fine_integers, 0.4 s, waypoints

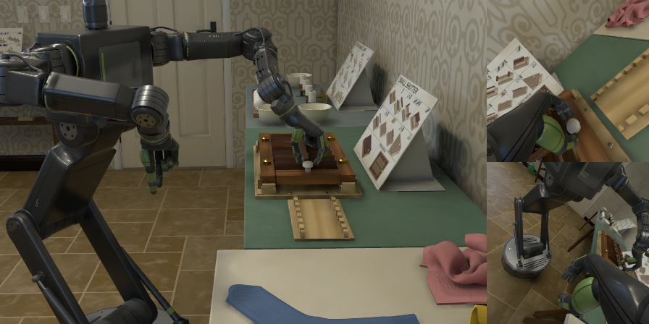R 424 -280 151, 0 0 -100, -54 84 0, 26, tips 15 26 124, 23 68 126, 7 67 125, -10 41 66, -21 39 60. L 558 227 88, -1 -1 -100, -91 -42 1, 32, tips 15 -23 125, 24 -70 126, 6 -70 126, -10 -42 57, -22 -41 52. Base. Camera 1229 -1243 588, -49 82 -30, 86 51 -2
42374,-27981,15141,-8755,30163,-44,2630,1473,2619,12433,2344,6780,12556,658,6717,12505,-999,4062,6616,-2104,3872,5968,55833,22720,8828,26392,-16846,7,3197,1521,-2301,12455,2409,-6960,12594,627,-7037,12568,-1001,-4246,5663,-2162,-4110,5160,0,0,0

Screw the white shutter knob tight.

42410,-28009,15122,-8758,30162,-37,2577,1488,2614,12431,2341,6775,12557,655,6663,12518,-1001,4065,6572,-2075,3865,5967,55919,22695,8096,30753,-6058,-9,3152,1521,-2396,12455,2408,-6957,12593,627,-7093,12573,-993,-4078,6242,-2138,-3890,5750,-5,-11,-2
